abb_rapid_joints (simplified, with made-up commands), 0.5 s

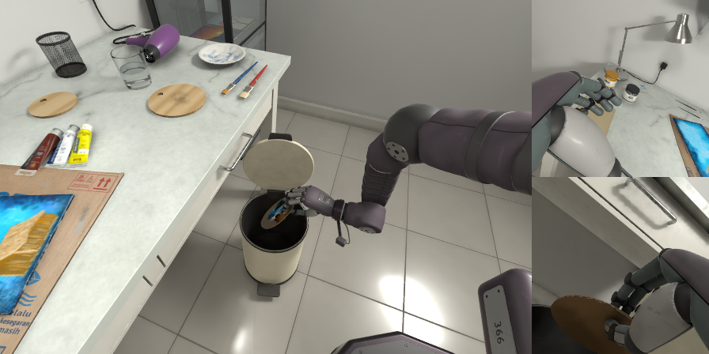R joints 42 97 -37 68 151 92 -161, 509 -465 441, 71 -3 -70, 70 -4 71, 0, tips 14 33 139, 21 47 140, 4 47 139, -12 46 136, -28 46 121. L joints 19 0 -21 111 73 39 -44, 529 408 1028, 52 -67 -53, -80 -60 -2, 114, tips 15 24 137, 21 -109 141, 4 -109 141, -13 -110 136, -28 -111 118. Torso joints 451. Camera 417 0 1148, 22 -61 -76, -93 -36 2
T_ROB_R: MoveAbsJ [42.4,97.1,-37.4,67.7,151.0,91.9,-161.2], v10, fine, tool0;
T_ROB_R: g_MoveTo 0.0;
T_ROB_R: Set_thumb [14.3,33.4,139.0];
T_ROB_R: Set_index [21.1,47.0,139.9];
T_ROB_R: Set_middle [4.4,46.9,139.2];
T_ROB_R: Set_ring [-11.7,46.4,135.5];
T_ROB_R: Set_little [-27.6,46.1,120.8];
T_ROB_L: MoveAbsJ [18.9,-0.1,-21.5,110.7,72.7,38.5,-43.8], v10, fine, tool0;
T_ROB_L: g_MoveTo 114.2;
T_ROB_L: Set_thumb [15.0,24.4,137.4];
T_ROB_L: Set_index [21.1,-109.3,140.6];
T_ROB_L: Set_middle [4.0,-109.3,140.5];
T_ROB_L: Set_ring [-12.6,-110.0,135.9];
T_ROB_L: Set_little [-28.0,-111.1,118.1];
Set_torso [451.2];

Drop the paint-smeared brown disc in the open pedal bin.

T_ROB_R: MoveAbsJ [42.4,97.3,-37.4,67.4,151.1,91.8,-161.2], v10, fine, tool0;
T_ROB_R: g_MoveTo 26.0;
T_ROB_R: Set_thumb [14.3,14.4,139.2];
T_ROB_R: Set_index [22.3,66.9,140.2];
T_ROB_R: Set_middle [4.3,66.3,140.4];
T_ROB_R: Set_ring [-11.8,66.8,135.6];
T_ROB_R: Set_little [-27.6,65.4,120.7];
